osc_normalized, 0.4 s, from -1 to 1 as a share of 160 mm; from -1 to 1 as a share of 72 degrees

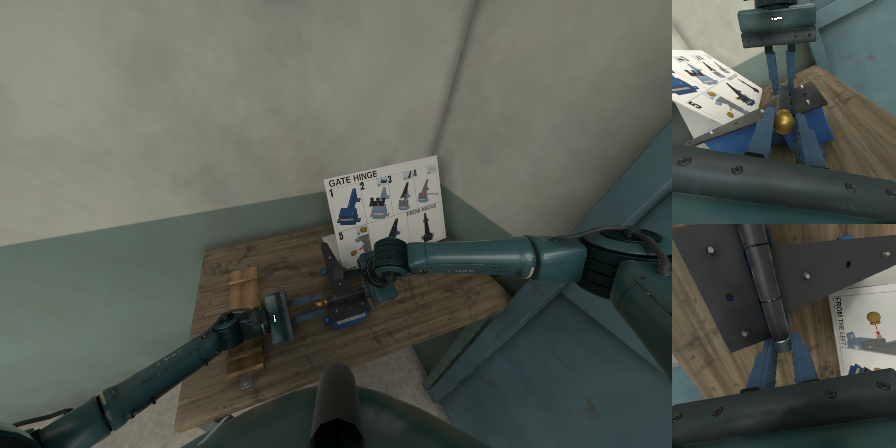R 459 -81 71, 33 8 -94, 89 31 34, 18. L 416 43 69, 32 -95 0, -75 -26 -61, 22. Base. Camera 114 -1 574, 77 0 -64, 0 -100 0

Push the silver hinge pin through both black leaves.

[0.000, 0.000, 0.000, 0.000, 0.000, 0.000, 0.99, -0.002, 0.005, 0.001, -0.084, 0.247, 0.000, 0.42, 0.000, 0.000, 0.000]
